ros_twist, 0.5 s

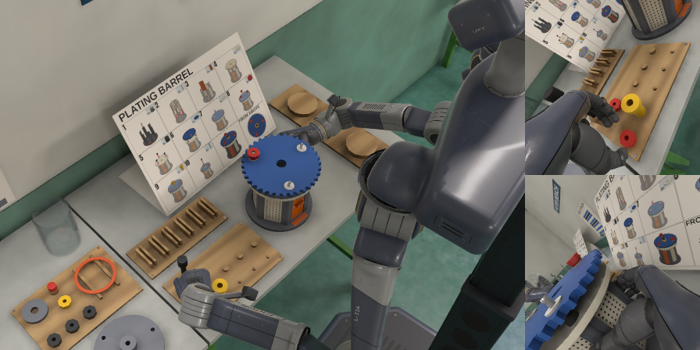R 456 -34 85, -39 91 -14, 92 39 0, 87, tips 15 -8 124, 21 94 126, 4 94 126, -13 94 122, -28 91 108. L 377 371 56, 0 0 -100, -77 64 0, 39, tips 15 -20 124, 24 -74 125, 7 -74 125, -10 -40 66, -22 -39 60. Base. Camera -102 819 1331, 37 -50 -78, -79 -61 2

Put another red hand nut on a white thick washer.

right_twist: {linear: {x: 0.000, y: 0.000, z: 0.000}, angular: {x: 0.00, y: 0.00, z: 0.00}}
right_gripper: {position: 0.072}
right_thumb: {thumb_x: 0.000, thumb_y: 0.000, thumb_z: 0.000}
right_index: {index_x: 0.000, index_y: 0.000, index_z: 0.000}
right_middle: {middle_x: 0.000, middle_y: 0.000, middle_z: 0.000}
right_ring: {ring_x: 0.000, ring_y: 0.000, ring_z: 0.000}
right_little: {little_x: 0.000, little_y: 0.000, little_z: 0.000}
left_twist: {linear: {x: 0.001, y: -0.002, z: -0.021}, angular: {x: 0.00, y: 0.00, z: 0.00}}
left_gripper: {position: 0.039}
left_thumb: {thumb_x: 0.000, thumb_y: 0.000, thumb_z: 0.000}
left_index: {index_x: 0.000, index_y: 0.000, index_z: 0.000}
left_middle: {middle_x: 0.000, middle_y: 0.000, middle_z: 0.000}
left_ring: {ring_x: 0.000, ring_y: 0.000, ring_z: 0.000}
left_little: {little_x: 0.000, little_y: 0.000, little_z: 0.000}
cmd_vel: {linear: {x: 0.000, y: 0.000}, angular: {z: 0.000}}
